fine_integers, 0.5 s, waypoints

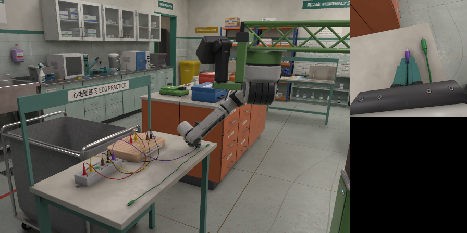R 690 -406 18, -9 -76 -64, -99 12 0, 6. Base. Camera 245 1114 625, 35 -90 -26, -93 -37 1
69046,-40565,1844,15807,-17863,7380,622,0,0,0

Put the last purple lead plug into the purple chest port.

69408,-39880,4329,15852,-18163,7276,0,3,-16,0
